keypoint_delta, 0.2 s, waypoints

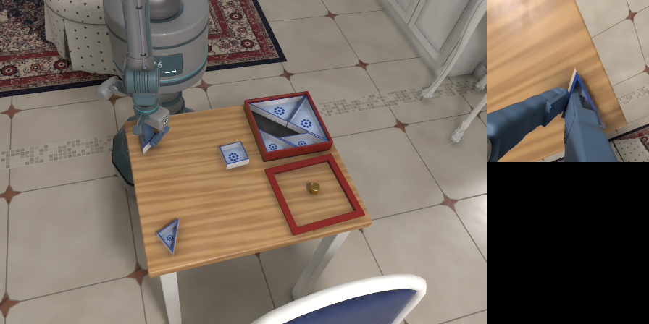R -179 988 760, 0 100 0, -88 0 48, 2. Base. Camera 1007, 8 81 58, 100 -9 0

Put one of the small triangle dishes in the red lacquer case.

R505469501495501503503501499
